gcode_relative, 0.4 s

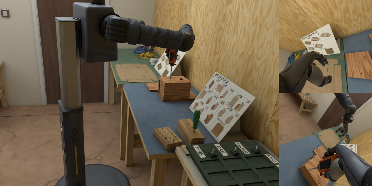R 567 60 329, 6 2 -100, -12 99 2, 33, tips -4 19 122, 22 63 124, 6 71 124, -12 78 122, -28 68 109. L 601 434 286, -6 0 -100, -96 -27 6, 40, tips 15 -19 124, 24 -74 125, 7 -75 126, -10 -40 66, -22 -39 59. Base. Camera -340 -1243 723, 43 81 -39, 89 -44 6

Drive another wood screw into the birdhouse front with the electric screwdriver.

T1 G91 G1 X-0.1 Y-0.9 Z-17.7 A0.0 B0.0 C0.0 S18.4
